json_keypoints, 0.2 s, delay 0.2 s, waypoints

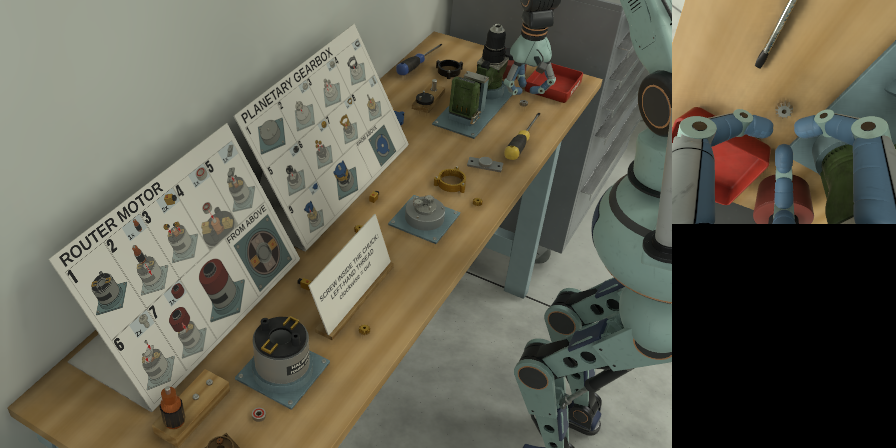R 353 -293 33, -1 0 -100, 99 12 -1, 24, tips 0 -20 132, 17 10 133, -17 10 132. Base. Camera -172 1388 1086, 40 -64 -66, -84 -54 0
{"arm": {"points": [354.5, -293.0, 153.0, 331.5, -295.4, 33.2, 375.1, -290.0, 32.8], "thumb": [0.0, -20.1, 132.4], "index": [17.1, 10.0, 132.7], "middle": [-17.3, 10.0, 132.3]}, "base": [0.0, 0.0, 0.000]}

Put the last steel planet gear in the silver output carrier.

{"arm": {"points": [348.3, -285.3, 126.8, 325.7, -288.9, 7.0, 368.5, -281.3, 6.6], "thumb": [0.0, -20.2, 132.4], "index": [17.1, 10.4, 132.2], "middle": [-17.6, 10.0, 132.5]}, "base": [0.0, 0.6, 0.000]}
